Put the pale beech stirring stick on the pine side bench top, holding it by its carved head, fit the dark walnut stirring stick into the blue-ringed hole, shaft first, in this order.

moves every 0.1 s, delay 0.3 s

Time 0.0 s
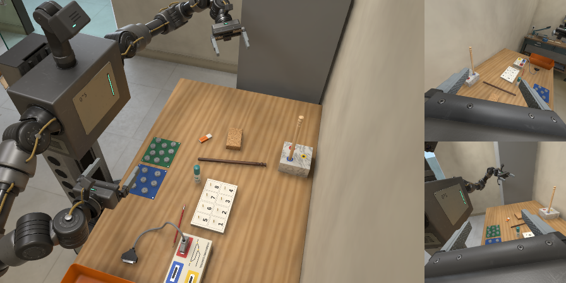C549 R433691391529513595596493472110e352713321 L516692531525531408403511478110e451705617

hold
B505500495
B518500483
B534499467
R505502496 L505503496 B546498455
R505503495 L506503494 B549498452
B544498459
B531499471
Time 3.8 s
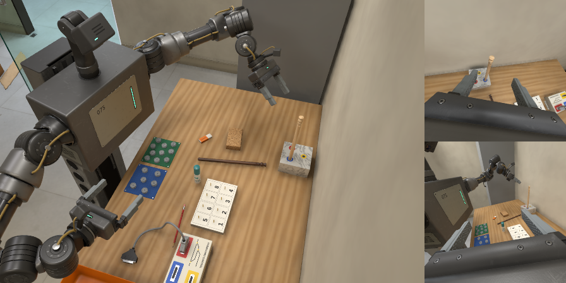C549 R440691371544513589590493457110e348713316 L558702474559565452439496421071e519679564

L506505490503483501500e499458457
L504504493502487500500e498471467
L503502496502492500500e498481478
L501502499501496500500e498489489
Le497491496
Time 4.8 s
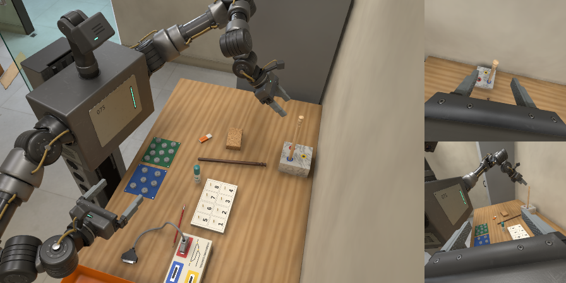C549 R440691371544513589590493457110e348713316 L562706467570569480473500404071e520648538

hold
L507507499500500500482e500499499
L514514497500500500465e501500497
L522523495e502502494
L526528493500500500477e505508492
L526528494e508513493
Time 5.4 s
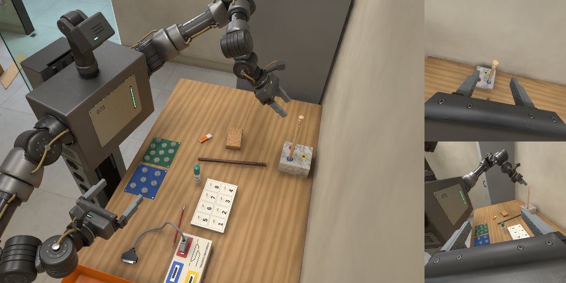C549 R440691371544513589590493457110e348713316 L563707467570569480473500404060e519647538

L522523495
L514515496
L508509498
hold
hold
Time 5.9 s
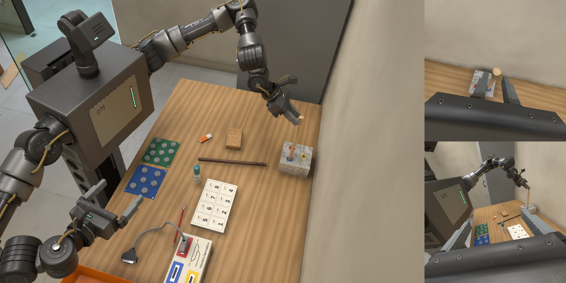C549 R440691371544513589590493456110e348712316 L575719464570569481473501404030e522651535

hold
L500499500500500500470
hold
hold
L500500500
hold
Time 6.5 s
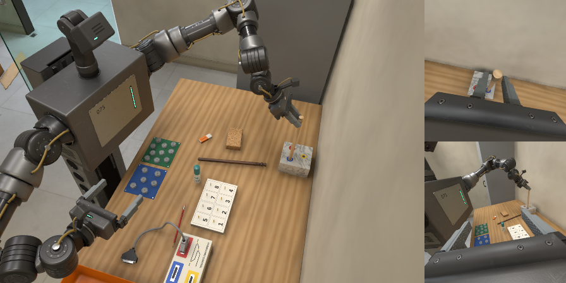C549 R440691371544513589590493457110e348713316 L576721463570569481473500404030e523653534

hold
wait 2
L500495500
L500489500
L500478500
L499470500
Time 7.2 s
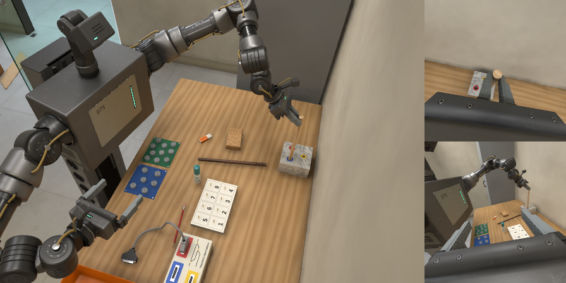C549 R440691371544513589590493457110e348713316 L576720463570569481473500404015e523653534

L499462500
L499460500
L500466500
L501476500
L501488500e495492500
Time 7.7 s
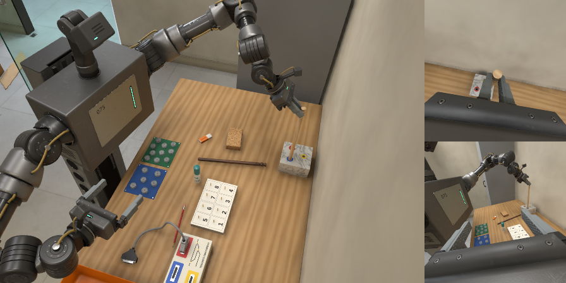C549 R440691371544513589590493457110e348713316 L576708463570569480473500404015e521648535

hold
hold
hold
L497500499497498501500
L494500497493497502500
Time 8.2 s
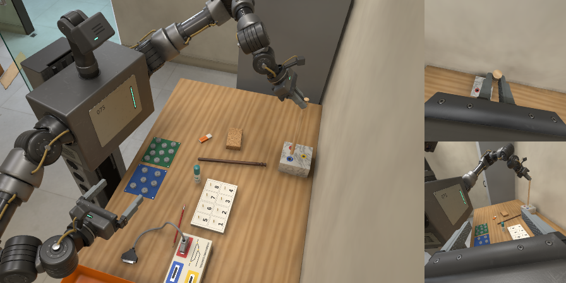C549 R440691371544513589590493457110e348713316 L576699463570569481473500404015e518642536

L491500494489495503500
L489500493486494504500
L487501491484492505500
L486501490482492507500
L485502490482491507500
L485502490482491508500
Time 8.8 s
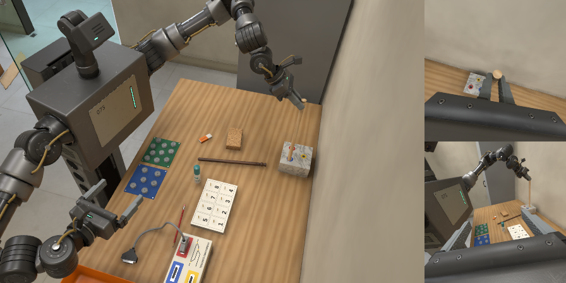C549 R440691371544513589590493457110e348713316 L573699461569568476479487403015e518643537

L485503490482491508500
L486503490483492509500e501505507
L486504491483492510500e501505507
L486505491483492511500e501506507
L486507491483492511500
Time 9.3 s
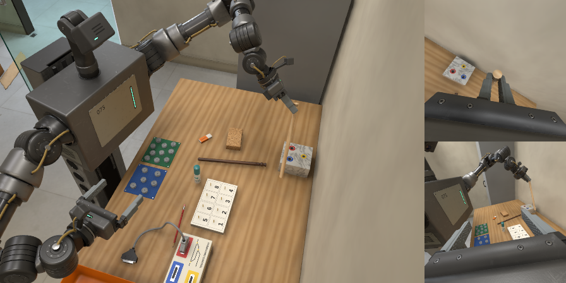C549 R440691371544513589590493457110e348713316 L566700456565567465496457410015e519647540

L486508491484492511500
L486509491485492512500
L486510491485492513500
L486511491485492514500
L487512492486492514500
